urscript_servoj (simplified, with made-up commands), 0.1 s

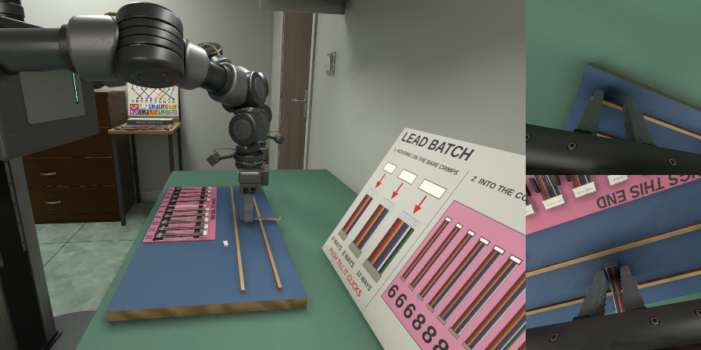R joints 95 2 -113 67 -71 14 152, 597 -71 39, 0 0 -100, -8 100 0, 20. L joints 98 12 -118 74 -67 15 -9, 607 155 46, 0 0 -100, 31 -95 0, 28. Torso joints 642. Camera 625 -760 339, 1 96 -28, 100 0 2
right: servoj([1.6620, 0.0357, -1.9719, 1.1738, -1.2361, 0.2368, 2.6531])
right: rq_move(208)
left: servoj([1.7175, 0.2098, -2.0509, 1.2892, -1.1729, 0.2594, -0.1634])
left: rq_move(191)
set_torso([0.642])

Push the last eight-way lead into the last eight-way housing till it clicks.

right: servoj([1.6610, 0.0448, -1.9679, 1.1875, -1.2295, 0.2251, 2.6588])
right: rq_move(255)
